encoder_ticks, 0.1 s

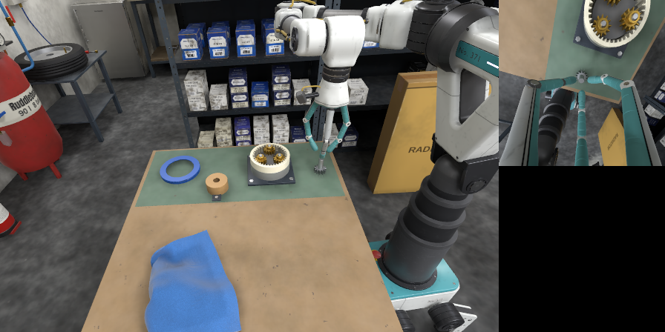R joints 92 45 -80 134 -89 97 16, 336 -100 896, 4 1 -100, -32 -95 -2, 27, tips 0 -20 200, 17 10 199, -18 10 200. Torso joints 271. Base. Camera 579 491 1374, -5 -76 -65, -99 12 -6
3093,2564,1142,3567,1032,3150,2233,27,0,-20,200,17,10,199,-18,10,200,271,0,0,2048

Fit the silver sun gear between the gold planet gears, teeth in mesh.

3079,2561,1131,3557,1022,3145,2225,26,0,-19,200,17,10,200,-17,9,200,271,0,0,2048
